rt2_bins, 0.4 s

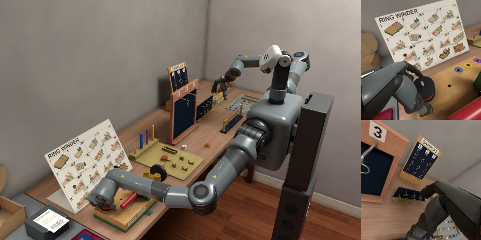R 501 -500 216, 1 1 -100, 86 -50 1, 96, tips 17 -11 122, 29 104 124, 6 105 125, -13 40 67. L 557 492 65, -4 -38 -93, -100 7 2, 48, tips 16 -2 123, 28 -90 125, 6 -44 73, -13 -40 65. Base. Camera -242 1338 1069, 42 -78 -47, -87 -50 4

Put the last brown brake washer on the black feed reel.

0 128 128 128 128 128 128 1 128 128 128 128 128 128 128 128 128 128 128 128 131 119 142 130 127 126 147 128 122 128 127 133 128 128 128 129 128 128 128 128 128 128
